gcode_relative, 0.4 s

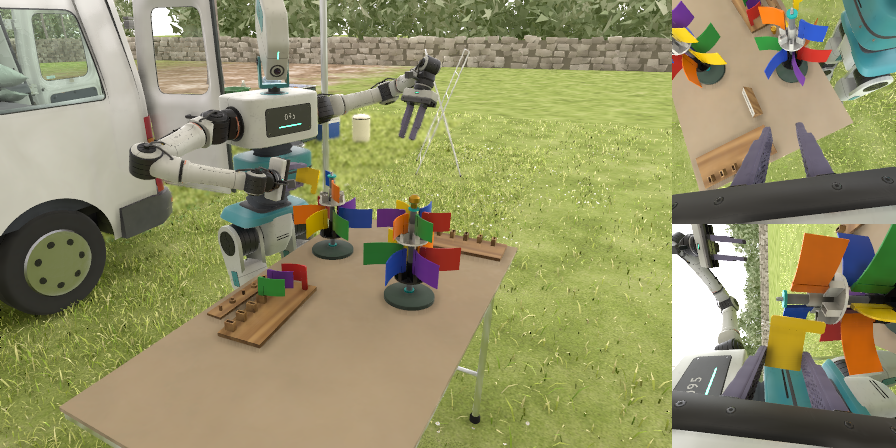R 260 -59 1069, -30 94 -17, -8 -20 -98, 54. L 399 340 1159, -2 -42 -91, -100 5 1, 38. Base. Camera 1439 -1085 1527, -65 66 -38, 71 70 -1

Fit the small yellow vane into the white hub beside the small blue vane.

T1 G91 G1 X-9.4 Y34.2 Z-6.4 A10.2 B-3.7 C2.5 S44.3
